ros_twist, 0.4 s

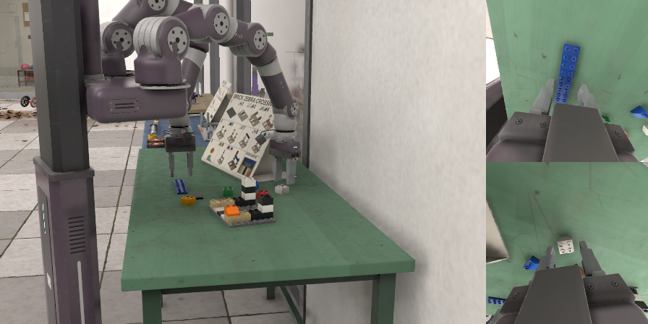R 521 -19 46, -1 0 -100, 18 -98 0, 49. L 263 202 51, 0 0 -100, 95 -31 0, 49. Base. Camera -423 -1460 480, 47 85 -22, 88 -48 0

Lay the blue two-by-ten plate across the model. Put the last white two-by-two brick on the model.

right_twist: {linear: {x: -0.012, y: 0.006, z: -0.055}, angular: {x: 0.00, y: 0.00, z: -0.02}}
right_gripper: {position: 0.049}
left_twist: {linear: {x: -0.014, y: -0.014, z: -0.077}, angular: {x: 0.00, y: 0.00, z: -0.02}}
left_gripper: {position: 0.049}
cmd_vel: {linear: {x: 0.000, y: 0.000}, angular: {z: 0.000}}
